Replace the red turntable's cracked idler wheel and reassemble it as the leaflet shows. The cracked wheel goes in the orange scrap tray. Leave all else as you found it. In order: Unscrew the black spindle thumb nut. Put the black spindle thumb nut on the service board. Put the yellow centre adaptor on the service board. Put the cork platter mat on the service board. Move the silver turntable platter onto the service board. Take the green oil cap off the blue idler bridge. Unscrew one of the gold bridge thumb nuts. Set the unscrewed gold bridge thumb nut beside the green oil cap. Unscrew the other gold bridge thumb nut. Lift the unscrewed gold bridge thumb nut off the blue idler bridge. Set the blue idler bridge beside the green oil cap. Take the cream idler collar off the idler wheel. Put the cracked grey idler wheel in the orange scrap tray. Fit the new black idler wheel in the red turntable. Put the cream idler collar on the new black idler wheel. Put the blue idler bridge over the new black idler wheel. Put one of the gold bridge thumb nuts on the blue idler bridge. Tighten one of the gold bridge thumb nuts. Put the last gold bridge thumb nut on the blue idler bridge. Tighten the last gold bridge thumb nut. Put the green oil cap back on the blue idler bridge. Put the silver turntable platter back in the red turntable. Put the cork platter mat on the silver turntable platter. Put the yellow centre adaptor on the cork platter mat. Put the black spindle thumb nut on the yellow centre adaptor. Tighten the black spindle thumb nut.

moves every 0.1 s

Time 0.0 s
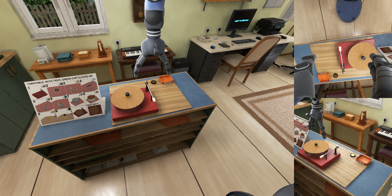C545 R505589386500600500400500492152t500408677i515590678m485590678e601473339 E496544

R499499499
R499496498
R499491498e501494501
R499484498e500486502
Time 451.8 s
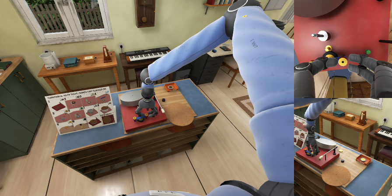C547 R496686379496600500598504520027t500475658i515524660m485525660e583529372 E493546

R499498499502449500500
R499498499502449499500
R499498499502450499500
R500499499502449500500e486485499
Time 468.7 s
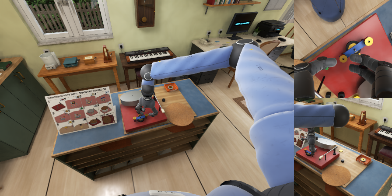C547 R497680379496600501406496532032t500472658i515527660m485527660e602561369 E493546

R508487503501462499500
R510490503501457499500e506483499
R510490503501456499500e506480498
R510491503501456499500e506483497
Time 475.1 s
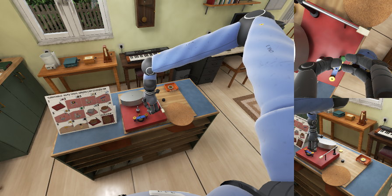C547 R502672381500600500562500421002t500486658i515514660m485507659e597537370 E493546

R453522481t500501499i500497498m500501500e457518514
R460518482i500497499
R469513486
R482506492
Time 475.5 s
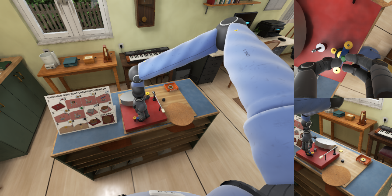C547 R485681374500600500562500422003t500486658i515514660m485508659e581543374 E493546

hold
hold
hold
R499499499
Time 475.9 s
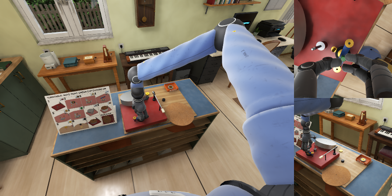C547 R484681374500600500562500421003t500486658i515514660m485508659e580544375 E493546

R498501499
R498504499
R499505499
R499505499
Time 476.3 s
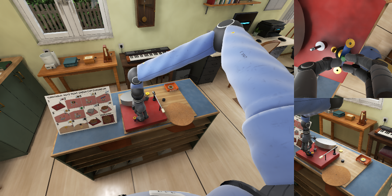C547 R484683374500600500562500421003t500485658i515514660m485508659e579545375 E493546

R499505499
R499505498
R499503498
hold
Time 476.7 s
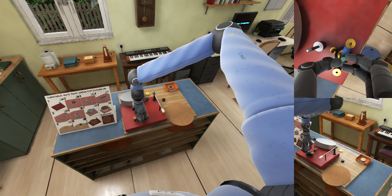C547 R484685374500600500562500421003t500486658i515514660m485508659e579547375 E493546

hold
Rt500501500i500498499
Ri500499500
Rt500499500i500501500m500501500
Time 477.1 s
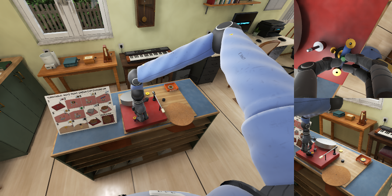C547 R484685374500600500562500421003t500485659i515514661m485508659e579547375 E493546

Rt500498500i500503500m500503500
Rt500496500i500504500m500504500
Rt500495500i500505500m500506500
Rt500494500i500505500m500510501
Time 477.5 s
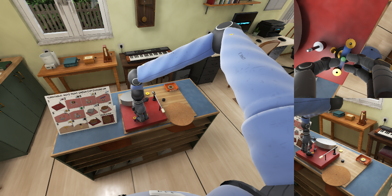C547 R484685374500600500562500421013t500481659i515519661m485513659e579547375 E493546

Rm500509501
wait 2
Ri500500499
Rm500501500
R499498499
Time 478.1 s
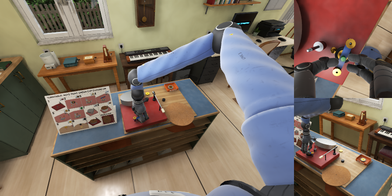C547 R484685374500600500562500421021t500477659i515521660m485521660e579547375 E493546

R499494499
R500490499
R503489497
R506491495
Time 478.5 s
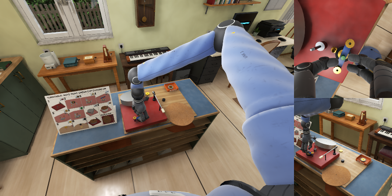C547 R484683374500600500562500421022t500477659i515521660m485522660e580545374 E493546

R509495493
R510498493
R507501494
R503503497
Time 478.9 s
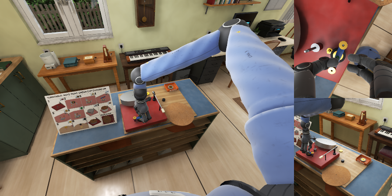C547 R488682372500600500562500421022t500477659i515521660m485522660e584545374 E493546

R500502498
hold
hold
hold
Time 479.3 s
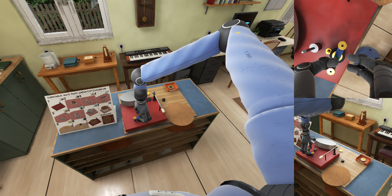C547 R489682371500600500562500421022t500477659i515521660m485522660e584545374 E493546

R499500499
R499502499
R499503499
R500504499
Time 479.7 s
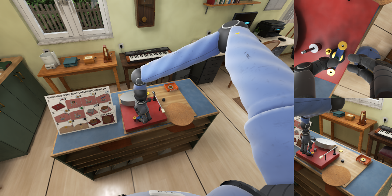C547 R489683372500600500562500421021t500478658i515521660m485522660e584546374 E493546

R500504498
hold
Rt500499502
hold
R500503498t500498502
hold
Rt500498503
hold
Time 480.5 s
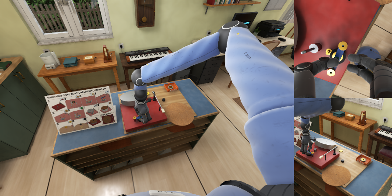C547 R489684372499600501562501421021t500478657i515521660m485522660e584546374 E493546

R499499499500500500500
R500491500500500499500t500497504
R501478501499500499500
R503464507t500499500
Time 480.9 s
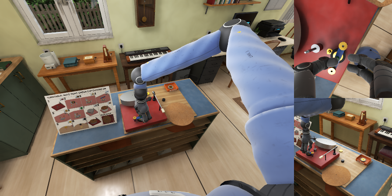C547 R489679372500600500562500421023t500476661i515521660m485522660e585543373 E493546

R507456516t500501498
R507464515e512474494
R503482507e504487497
hold
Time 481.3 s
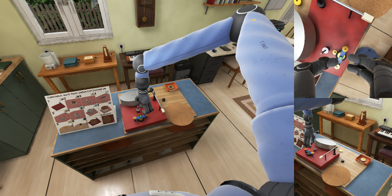C547 R491666378500600500562500422022t500477659i515521660m485522660e589534371 E493546

R498500500
hold
hold
hold
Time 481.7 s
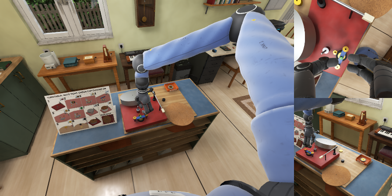C547 R491666378500600500562500422022t500477659i515521660m485522660e589534371 E493546

R500498498
hold
hold
hold
Rt500497504i500504504m500503504
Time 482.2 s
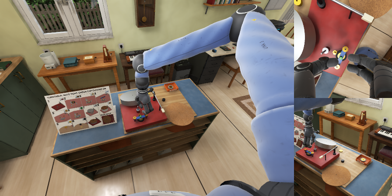C547 R492666378500600500562500421022t500476659i515521660m485522660e589534371 E493546

Rt500481514i500519514m500519514
Rt500459520i500544520m500544520
Rt500444513i500558513m500559513
Rt500455504i500543504m500543504
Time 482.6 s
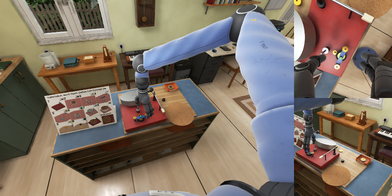C547 R492666378500600500562500421105t500437680i515564681m485564681e589534371 E493546

Rt500474498
Rt500488497i500511498m500511498
hold
Rt500498499i500502499m500502499
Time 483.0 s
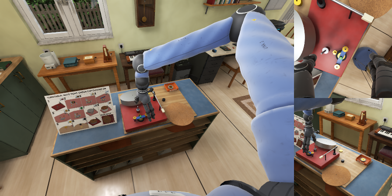C547 R492666378500600500562500421152t500409677i515590678m485591678e589534371 E493546

R500498500502505502500t500509500i500490500m500490500
R501497501504513504500t500512500i500489500m500489500
R502495502505520508500t500511499i500490499m500490499
R502494504506526511500t500508499i500490499m500490499
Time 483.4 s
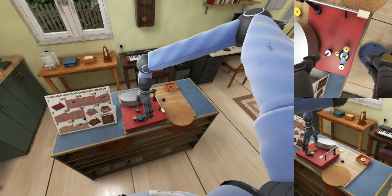C547 R492665379493600506543509410132t500422677i515576678m485577678e596536370 E493546

R504494505506529512500t500507500i500489500m500490500
R503494505505530513500t500506500i500488500m500489500e538515488
R502494505504529515500t500506500i500488500m500489500e541516485
R501494505503528516500t500507500i500488500m500489500e543520483
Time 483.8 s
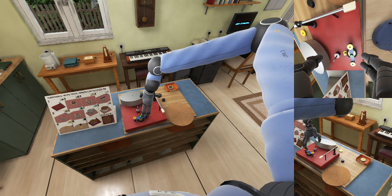C547 R493663382480596518504519402113t500429677i515563678m485565678e610542365 E493546

R502496504501528517500t500508500i500488500m500489500e541522482
R502496505501527518500t500508500i500488500m500488500
R502497505500527518500t500509500i500488500m500489500
R502497504499526519500t500509500i500488500m500488500
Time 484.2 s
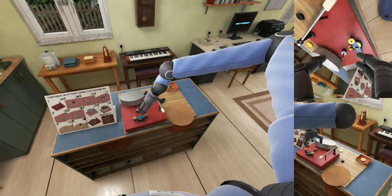C547 R494661385466589531455513411085t500440677i515547678m485549678e625550358 E493546

R501498505498526521500t500509500i500490500m500488500
R501499505497525522500t500509500i500495500m500495500e539531472
R500499506496525522500t500511500i500497500m500495500e533528474
R499500507494525521500t500512500i500498500
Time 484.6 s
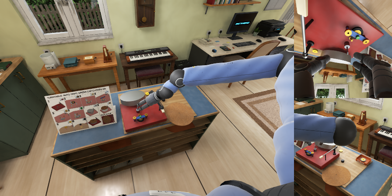C547 R494661388454579541425490435065t500452677i515540678m485541678e638561349 E493546

R498502509492526522500t500501500i500498500
R497503512491527522500t500502499i500495499m500495499
R496506513490526522500t500501500i500499500m500499500
R495509514489526522500t500506500i500498500m500498500e510527487
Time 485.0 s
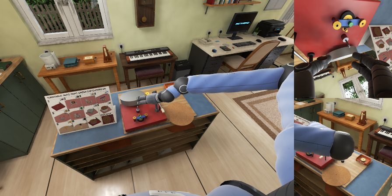C547 R493663394449570550414457471058t500456676i515537678m485538678e644573343 E493546

R494511514488526523500t500503500i500502500m500501500
R492511513488525524500i500499500m500499500
R493512513488524524500t500501500i500502500m500501500
R493512513488523525500i500501500e503532487
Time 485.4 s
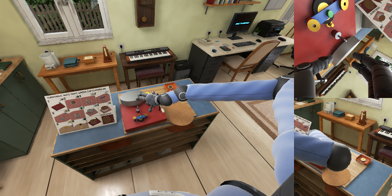C547 R491668401446562557431429512056t500459676i515538678m485538678e646585339 E493546

R493512513488522526500e502531487
R493512514488522526500
R493511512488519524500
R493509510490516521500
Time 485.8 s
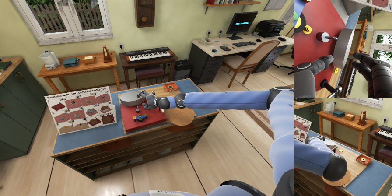C547 R488673407443554562467416543056t500460676i515538678m485538678e645597334 E493546

R495505506494510515500
R497503502498505507500
R498499500
hold
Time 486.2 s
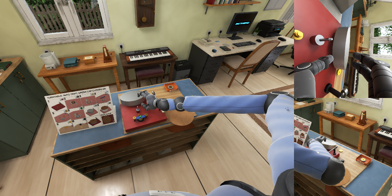C547 R488674409443551565478415548056t500460676i515538678m485538678e645603333 E493546

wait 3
R498498499
hold
hold
R499500499
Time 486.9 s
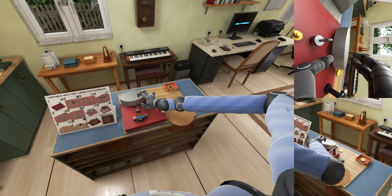C547 R487674409443551565478415548056t500460676i515538678m485538678e645603333 E493546

R496505499501500500500
R492510500e493506503
R489513502502499499500
R487512505
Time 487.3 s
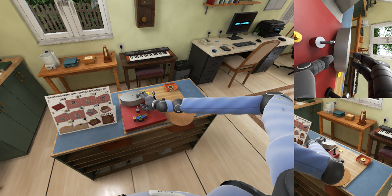C547 R485678410443550565478414546056t500460676i515538678m485538678e642605334 E493546

R488510506501500500500
R490505509
R492503508
R494502506
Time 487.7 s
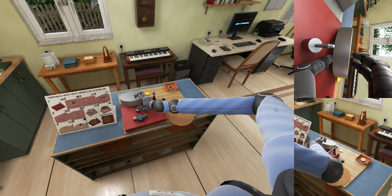C547 R481681413442549565478414545056t500460676i515538678m485538678e637609336 E493546

R497500503
R498499501
hold
hold
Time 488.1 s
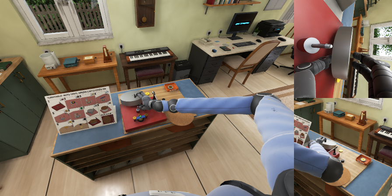C547 R480682414443549565478414546055t500461676i515538678m485538678e636609337 E493546

Rt500504500i500496500m500496500
Ri500495500m500495500
Rt500505500m500495500
Rt500505500i500495500m500495500
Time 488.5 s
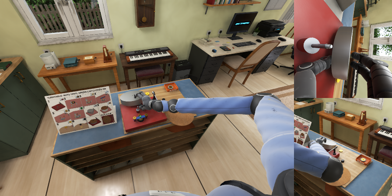C547 R480682414443549565478414545046t500465676i515534678m485533678e636609337 E493546

Rt500505500i500495500m500495500
Rt500499500m500495500
Ri500496500m500495500
Ri500496500m500495500
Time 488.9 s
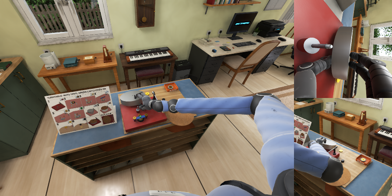C547 R480682414443549565478414545041t500464677i515528678m485527678e636609337 E493546

Ri500496500m500495500
Ri500495500m500501500
Rt500505499i500498499m500497499
Rt500509498i500495498m500494498
Rt500513497i500492497m500490497
Rt500511497
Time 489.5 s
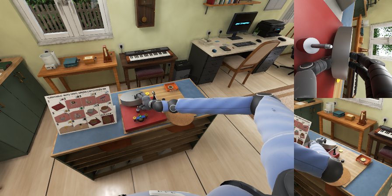C547 R480682414442549566478414545037t500467676i515527678m485526678e636609337 E493546

Rt500511497i500491497m500490497
Ri500491498
hold
R499497498499500499500
R499492497496500498500
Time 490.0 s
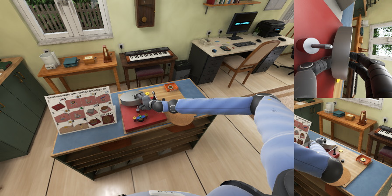C547 R480682414442549566478413545037t500467676i515527678m485526678e636609336 E493546

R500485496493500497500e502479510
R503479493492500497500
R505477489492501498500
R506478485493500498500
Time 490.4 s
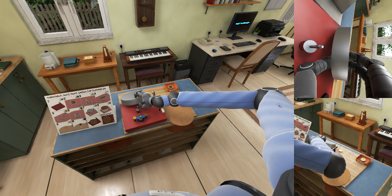C547 R481675412444556561477418553034t500468676i515525677m485525678e638602339 E493546

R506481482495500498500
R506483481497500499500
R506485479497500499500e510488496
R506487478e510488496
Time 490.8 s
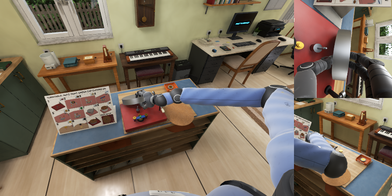C547 R484668405445559559476421557035t500468676i515526678m485524677e642597337 E493546

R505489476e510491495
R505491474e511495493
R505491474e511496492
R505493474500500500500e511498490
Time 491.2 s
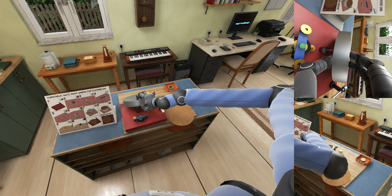C547 R486664395445559559476421557036t500466676i515526678m485525677e646595335 E493546

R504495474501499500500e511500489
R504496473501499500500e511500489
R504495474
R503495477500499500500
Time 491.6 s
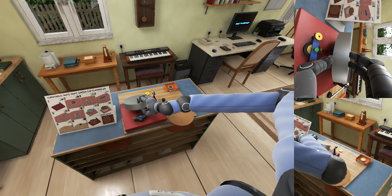C547 R488663385445557561477420555037t500466677i515526678m485525677e650597330 E493546

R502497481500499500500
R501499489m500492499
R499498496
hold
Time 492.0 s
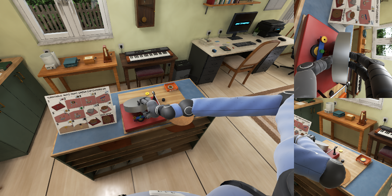C547 R489662381444556561477419554037t500466676i515526678m485525677e651598328 E493546

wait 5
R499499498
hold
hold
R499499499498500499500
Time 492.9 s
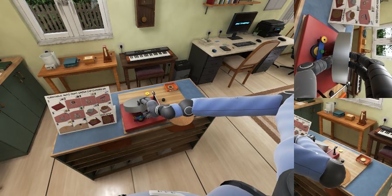C547 R489662381444557561477419554037t500466676i515526678m485525678e652598328 E493546

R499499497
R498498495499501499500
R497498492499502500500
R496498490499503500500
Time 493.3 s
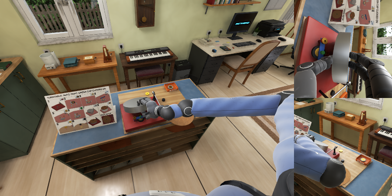C547 R489662379445557561478420555037t500466676i515526678m485525678e651599329 E493546

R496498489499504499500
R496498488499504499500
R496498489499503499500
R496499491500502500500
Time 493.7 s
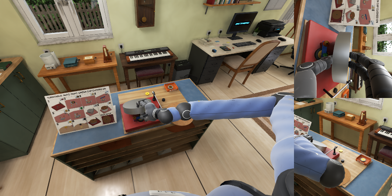C547 R487662375449557564481420556037t500466676i515526678m485525678e648602330 E493546

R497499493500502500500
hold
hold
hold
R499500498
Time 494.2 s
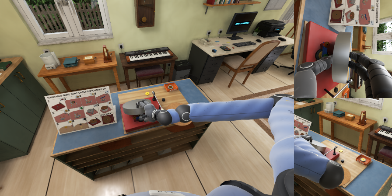C547 R487662374450557565482419556037t500466676i515526678m485525678e647604329 E493546

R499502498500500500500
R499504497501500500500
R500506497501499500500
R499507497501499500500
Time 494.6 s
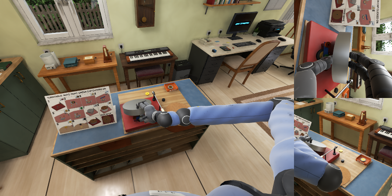C547 R487664374449555566482418555037t500466676i515525678m485525678e648607327 E493546

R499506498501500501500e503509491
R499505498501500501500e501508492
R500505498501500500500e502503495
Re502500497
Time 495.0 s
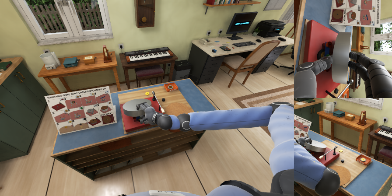C547 R487666374449553568483417552037t500465676i515525677m485526678e648611324 E493546

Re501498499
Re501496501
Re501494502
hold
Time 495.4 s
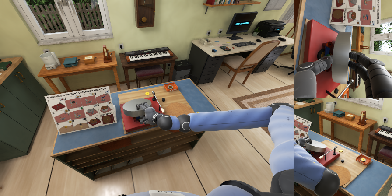C547 R487666374449553568483416552037t500465676i515525677m485525678e649612324 E493546

hold
R501502500501500498500t500509498i500495499m500494499
R503503502503499497500t500503500i500498500m500498500e503497499
R505505503504498495500t500499500i500501500m500501500
